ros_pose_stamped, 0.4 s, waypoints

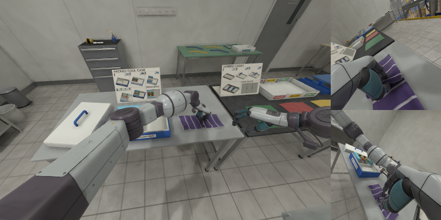R 455 -425 241, 27 22 -94, 74 58 35, 26, tips 21 35 154, 30 81 154, 6 81 154. L 696 -362 23, 0 0 -100, 3 100 0, 0, tips 24 -52 149, 31 -72 154, 6 -69 153. Base. Head -7 44. Camera 162 -10 684, 71 -9 -69, -12 -99 0
right_pose: {position: {x: 0.4553, y: -0.4246, z: 0.2414}, orientation: {x: 0.433, y: 0.884, z: 0.159, w: 0.076}}
right_gripper: {position: 0.0255}
right_thumb: {thumb_x: 0.0215, thumb_y: 0.0349, thumb_z: 0.1537}
right_index: {index_x: 0.0299, index_y: 0.0812, index_z: 0.1542}
right_middle: {middle_x: 0.0060, middle_y: 0.0806, middle_z: 0.1545}
left_pose: {position: {x: 0.6959, y: -0.3623, z: 0.0226}, orientation: {x: 0.014, y: 1.000, z: -0.002, w: 0.001}}
left_gripper: {position: 0.0000}
left_thumb: {thumb_x: 0.0243, thumb_y: -0.0519, thumb_z: 0.1494}
left_index: {index_x: 0.0305, index_y: -0.0721, index_z: 0.1538}
left_middle: {middle_x: 0.0059, middle_y: -0.0689, middle_z: 0.1528}
base: {forward: 0.0000, left: 0.0000, turn_left: 0.000}
head: {pan: -0.124, tilt: 0.768}

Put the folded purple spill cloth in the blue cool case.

right_pose: {position: {x: 0.4557, y: -0.4247, z: 0.2413}, orientation: {x: 0.433, y: 0.884, z: 0.159, w: 0.077}}
right_gripper: {position: 0.0266}
right_thumb: {thumb_x: 0.0214, thumb_y: 0.0347, thumb_z: 0.1533}
right_index: {index_x: 0.0297, index_y: 0.0816, index_z: 0.1542}
right_middle: {middle_x: 0.0061, middle_y: 0.0812, middle_z: 0.1540}
left_pose: {position: {x: 0.6960, y: -0.3633, z: 0.0804}, orientation: {x: 0.020, y: 1.000, z: -0.001, w: 0.004}}
left_thumb: {thumb_x: 0.0253, thumb_y: -0.0714, thumb_z: 0.1413}
left_index: {index_x: 0.0291, index_y: -0.0529, index_z: 0.1465}
left_middle: {middle_x: 0.0061, middle_y: -0.0615, middle_z: 0.1497}
base: {forward: 0.0001, left: -0.0005, turn_left: 0.001}
head: {pan: -0.123, tilt: 0.768}
